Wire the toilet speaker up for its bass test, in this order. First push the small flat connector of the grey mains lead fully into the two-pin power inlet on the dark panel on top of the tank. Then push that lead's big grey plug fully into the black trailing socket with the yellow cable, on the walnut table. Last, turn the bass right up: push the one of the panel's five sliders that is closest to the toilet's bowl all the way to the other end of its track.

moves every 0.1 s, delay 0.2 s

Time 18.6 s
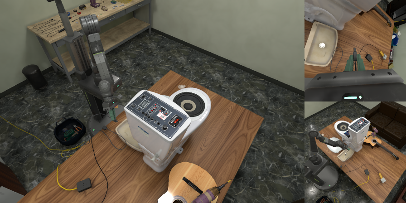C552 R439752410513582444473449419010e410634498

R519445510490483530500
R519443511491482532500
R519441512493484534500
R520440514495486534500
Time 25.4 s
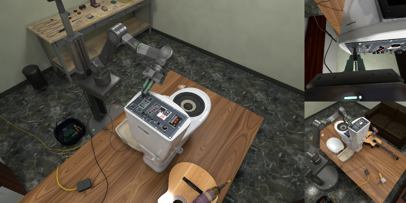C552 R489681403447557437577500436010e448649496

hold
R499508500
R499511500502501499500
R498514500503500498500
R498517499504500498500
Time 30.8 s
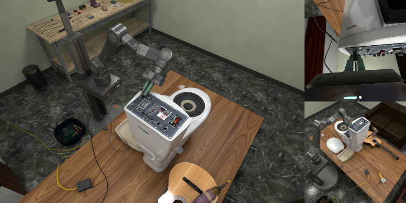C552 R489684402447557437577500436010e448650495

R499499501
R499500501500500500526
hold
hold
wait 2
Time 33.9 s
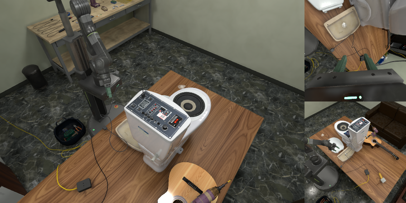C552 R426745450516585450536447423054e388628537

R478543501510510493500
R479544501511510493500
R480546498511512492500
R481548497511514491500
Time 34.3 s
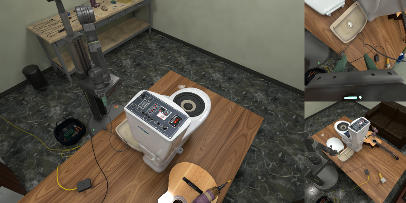C552 R415766451520590461516457411054e400629515

R483551494510517489500
R484553492510520487500
R486554492509521487500
R487554493508521488500
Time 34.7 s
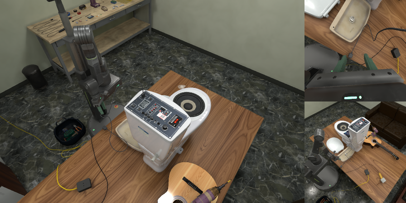C552 R407788449527592470489472405054e403642478

R490550495507519490500
R493544496505515492500
R495533498503510494500
R497521499502506496500
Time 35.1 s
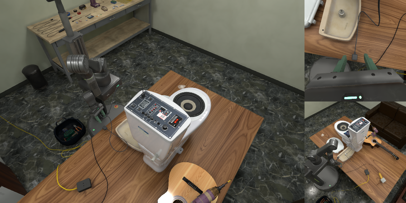C552 R402811445534590472457489410054e396667446

R499510500501503499500
R500502500500501500500
hold
hold
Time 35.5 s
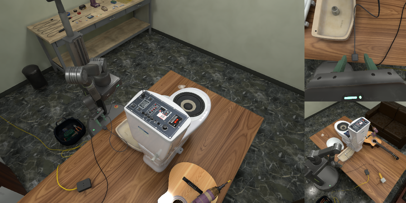C552 R401820444536589471449493414054e392681437

hold
hold
R501500501
hold
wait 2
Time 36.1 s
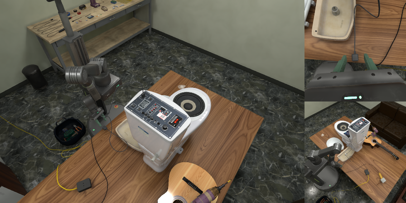C552 R401820445536589471449493414054e392681437

R500507500502501501500
R500515500505501503500
R500524500508502505500
R500530500509503505500
R500528500506502504500
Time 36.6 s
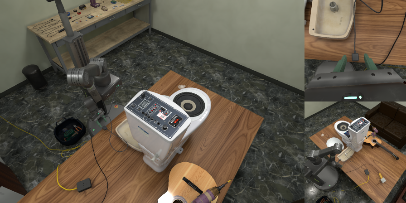C552 R401824444533591476448496415054e394683436

R500522500503501502500
R500517501
R500513501
R500506501
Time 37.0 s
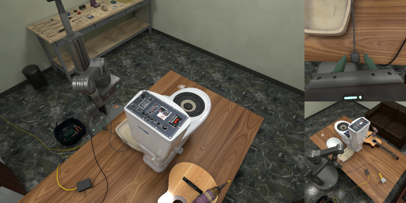C552 R401836444529594483446501416054e399693431

R500501501
hold
R500500501500500500460
R500500501500500500460
R500499501500500500460
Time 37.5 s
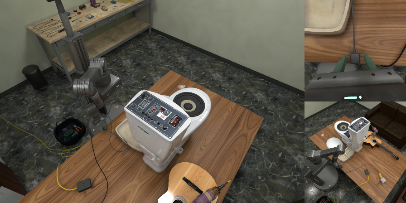C552 R401839444529594483446501416054e399697429

R500499501500500500460
R500499501500500500470
hold
hold
hold
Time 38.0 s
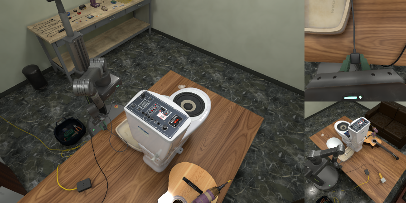C552 R401839444529594483446501416029e399697429

hold
hold
hold
hold
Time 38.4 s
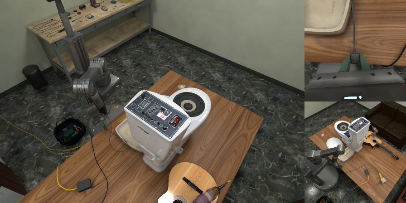C552 R401838444529594483446501416029e399697429

R499491499500503501500
R497481497501507501500
R495467494502513502500
R493455490503518502500
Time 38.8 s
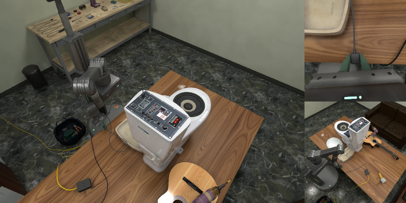C552 R400836444527595482443501418029e400695430

R490449482502520503500
R485451473499520505500
R482462463498515507500
R481475455498509508500
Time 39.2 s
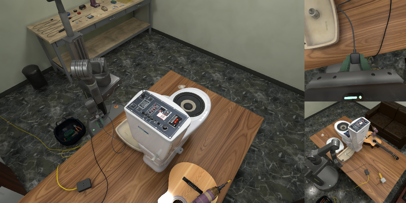C552 R396816437518596479423500436029e400673442

R480486452498505509500
R480492452499504510500
R481494451501504510500
R482494448501507510500
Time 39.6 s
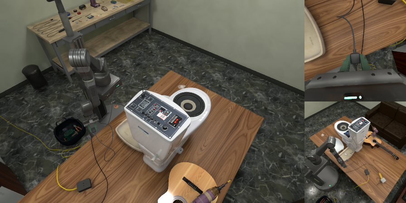C552 R388807417503597475416489447029e399662452

R484494445500516508500
R487494444499525506500
R492495447497532503500
R496497451495536501500
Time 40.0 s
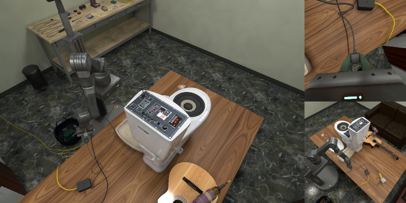C552 R381805394486596477410478463029e400666448

R500498453493537500500
R503498453491537500500
R506498451489537500500
R507500450488537499500
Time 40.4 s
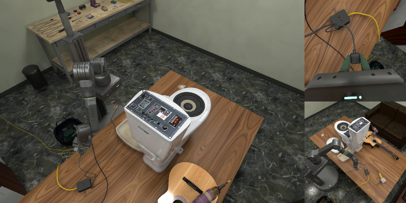C552 R380804371473595482404476517029e403676441

R507503449487536498500
R504507449486535498500
R501514452486531498500
R499518457487527498500
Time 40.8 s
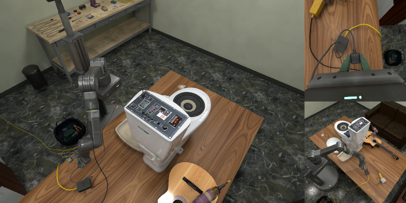C552 R383805349465592483429486569029e407692432

R497516469489520498500
R497511480492512498500
R498504491495505499500
R499500498
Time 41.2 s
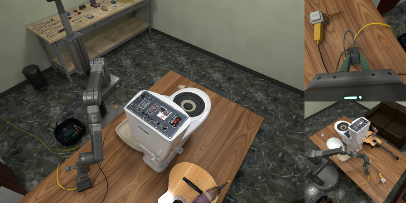C552 R382813332461590482459501591029e408715425

hold
hold
hold
hold
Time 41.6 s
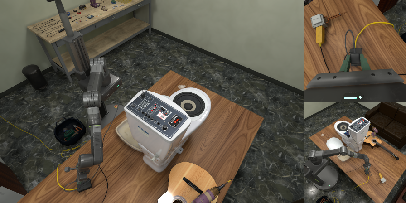C552 R382813331461590480461503592029e408719424

R503502493497500499500
R507506483493500497500
R511512474489500495500
R512516469486500494500
R510522475487499495500
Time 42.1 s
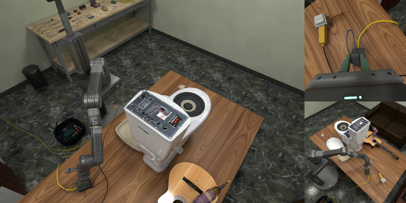C552 R384815327463590476461508592029e408722424

R507526485491499496500
R502524496
R498518505501500501500
R495508512505500503500
